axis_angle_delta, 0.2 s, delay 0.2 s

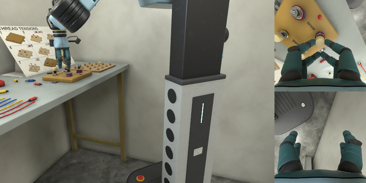R 134 -260 528, 22 -1 -98, 88 -42 20, 112, tips 19 -66 131, 19 66 131, -19 66 131, -19 -66 131. L 305 446 917, 0 0 -100, -100 -8 0, 19, tips 19 17 131, 19 -18 131, -19 -6 127, -19 7 127. Base. Camera -653 503 1076, 86 -40 -31, -42 -91 -1

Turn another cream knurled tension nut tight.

right position: 0.0 0.0 0.0; thumb: 0.0 0.0 0.0; index: 0.0 0.0 0.0; middle: 0.0 0.0 0.0; ring: 0.0 0.0 0.0
left position: 1.7 -0.8 0.0; rotation: 0.00 0.00 -1.00 62.0; gripper: 0.4; thumb: 0.0 -1.1 -0.4; index: 0.0 1.7 -0.7; middle: 0.0 0.5 -0.3; ring: 0.0 -0.5 -0.2
base: 0.0 0.0 0.0
